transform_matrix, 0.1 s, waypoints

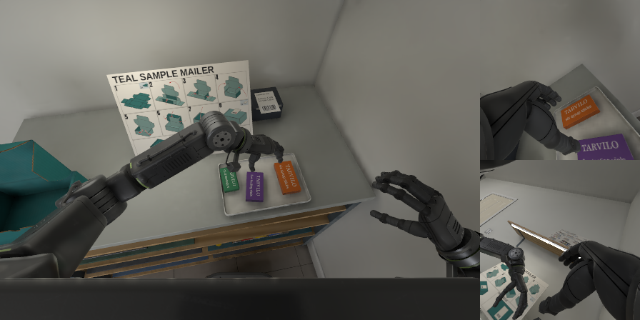R 266 -253 284, 61 67 -43, 34 28 90, 71, tips 12 -3 104, 18 80 105, 3 81 105, -11 81 102, -23 81 89. L 437 -76 132, -5 -18 -98, -31 94 -16, 69, tips 12 2 104, 17 -80 105, 3 -80 105, -11 -80 102, -23 -79 90. Base. Head 0 57. Camera 121 0 646, 54 0 -84, 0 -100 0
right matrix: -0.721 0.335 0.606 0.266 0.691 0.281 0.666 -0.253 0.053 0.899 -0.435 0.284; gripper: 0.071; thumb: 0.012 -0.003 0.104; index: 0.018 0.080 0.105; middle: 0.003 0.081 0.105; ring: -0.011 0.081 0.102; little: -0.023 0.081 0.089
left matrix: -0.950 -0.309 -0.050 0.437 -0.296 0.938 -0.181 -0.076 0.103 -0.157 -0.982 0.132; gripper: 0.069; thumb: 0.012 0.002 0.104; index: 0.017 -0.080 0.105; middle: 0.003 -0.080 0.105; ring: -0.011 -0.080 0.102; little: -0.023 -0.079 0.090
base: 0.000 0.000 0.000
head: -0.001 1.000

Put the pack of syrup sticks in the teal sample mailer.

right matrix: -0.721 0.335 0.606 0.266 0.690 0.280 0.667 -0.255 0.054 0.900 -0.433 0.284; index: 0.017 0.080 0.106; ring: -0.010 0.081 0.102
left matrix: -0.988 -0.153 -0.008 0.457 -0.153 0.988 -0.005 -0.156 0.009 -0.004 -1.000 0.090; gripper: 0.080; thumb: 0.012 0.007 0.104; index: 0.017 -0.087 0.105; middle: 0.003 -0.086 0.105; ring: -0.011 -0.087 0.102; little: -0.024 -0.086 0.087
head: 0.010 0.997
